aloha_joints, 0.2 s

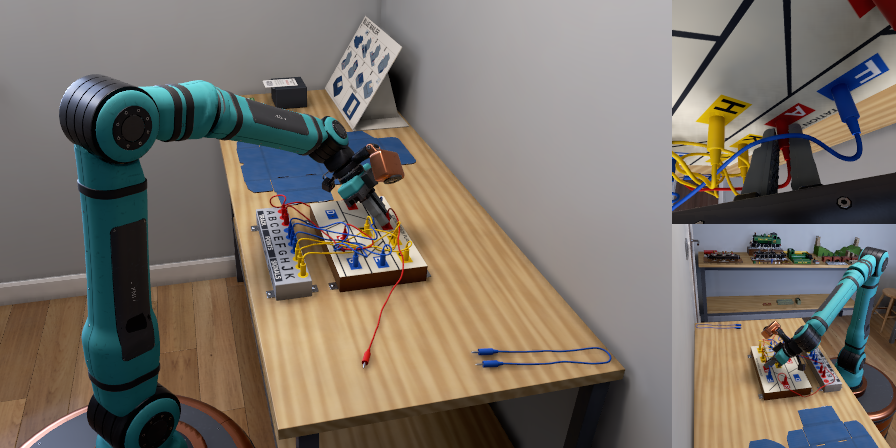R joints -25 1 115 -47 59 96, 679 129 863, 44 -49 -75, 74 67 0, 11. Camera 20 -981 1604, 37 78 -51, 90 -43 1
[-0.430, 0.022, 2.005, -0.819, 1.037, 1.678, 0.10]

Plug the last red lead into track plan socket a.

[-0.423, 0.030, 2.013, -0.803, 1.019, 1.675, 0.00]
